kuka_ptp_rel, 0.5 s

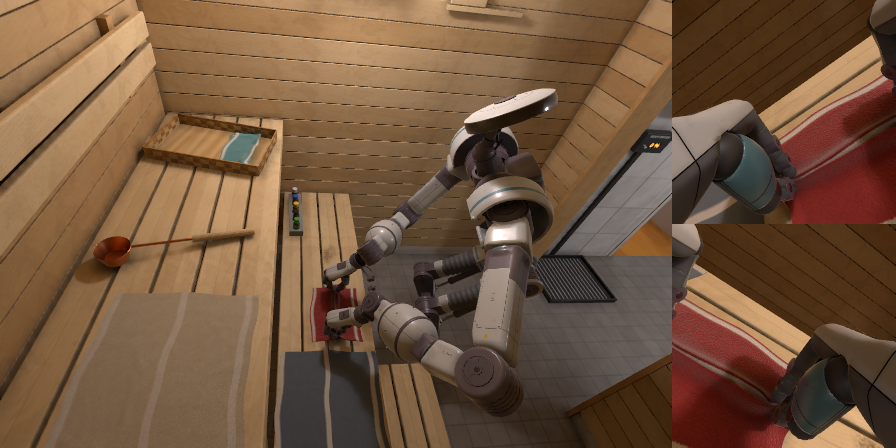R joints 53 10 -60 109 -8 -86 53, 568 161 37, 2 1 -100, 99 16 2, 0, tips 22 40 153, 30 60 154, 7 60 153. L joints 89 76 -102 125 8 -54 95, 538 356 38, 1 0 -100, -99 -15 -1, 0, tips 22 -42 152, 30 -61 154, 6 -60 154. Torso joints 348. Base. Camera 592 1005 1230, 1 -72 -69, -99 -11 11

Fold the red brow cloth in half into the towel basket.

R: PTP_REL {A1 0.85, A2 -0.84, A3 1.08, A4 2.61, A5 0.77, A6 -3.60, A7 -1.53}
R: SET_middle({middle_x -0.2, middle_y -1.1, middle_z 0.0})
L: PTP_REL {A1 1.47, A2 2.14, A3 1.76, A4 3.03, A5 3.55, A6 -1.31, A7 -2.98}
L: SET_index({index_x -0.6, index_y 1.3, index_z -0.6})
